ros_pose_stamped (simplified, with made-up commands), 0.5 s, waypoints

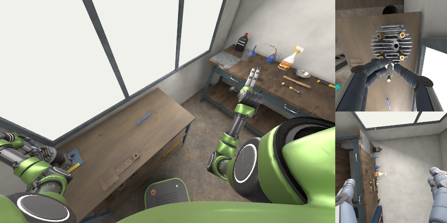R 548 -613 536, 77 -64 0, 0 0 100, 126, tips 0 -87 139, 12 86 140, -12 85 140. L 493 706 325, -5 -3 -100, 93 37 -6, 10, tips 0 14 144, 12 -13 146, -12 -13 146. Base. Camera 104 -14 1029, 56 -12 -82, -22 -98 0
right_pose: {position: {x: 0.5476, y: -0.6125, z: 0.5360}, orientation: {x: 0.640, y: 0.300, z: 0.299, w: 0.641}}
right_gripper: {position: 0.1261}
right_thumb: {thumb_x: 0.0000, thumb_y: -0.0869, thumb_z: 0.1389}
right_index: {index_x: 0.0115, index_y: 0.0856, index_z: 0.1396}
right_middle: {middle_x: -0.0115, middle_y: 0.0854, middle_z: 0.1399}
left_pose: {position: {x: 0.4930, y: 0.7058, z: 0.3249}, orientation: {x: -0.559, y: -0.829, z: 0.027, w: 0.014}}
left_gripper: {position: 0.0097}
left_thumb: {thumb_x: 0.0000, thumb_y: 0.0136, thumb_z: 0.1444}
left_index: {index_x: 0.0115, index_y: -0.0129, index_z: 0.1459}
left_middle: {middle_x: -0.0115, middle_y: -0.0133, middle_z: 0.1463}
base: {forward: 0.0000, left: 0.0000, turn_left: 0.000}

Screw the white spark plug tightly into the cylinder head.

right_pose: {position: {x: 0.5475, y: -0.6121, z: 0.5362}, orientation: {x: 0.640, y: 0.299, z: 0.300, w: 0.641}}
right_gripper: {position: 0.1256}
right_thumb: {thumb_x: 0.0000, thumb_y: -0.0868, thumb_z: 0.1390}
right_index: {index_x: 0.0115, index_y: 0.0866, index_z: 0.1388}
right_middle: {middle_x: -0.0115, middle_y: 0.0855, middle_z: 0.1393}
left_pose: {position: {x: 0.4912, y: 0.7422, z: 0.3133}, orientation: {x: -0.499, y: -0.866, z: 0.016, w: 0.018}}
left_gripper: {position: 0.0000}
left_thumb: {thumb_x: 0.0000, thumb_y: -0.0031, thumb_z: 0.1373}
left_index: {index_x: 0.0115, index_y: 0.0002, index_z: 0.1406}
left_middle: {middle_x: -0.0115, middle_y: 0.0023, middle_z: 0.1396}
base: {forward: 0.0000, left: 0.0001, turn_left: 0.000}
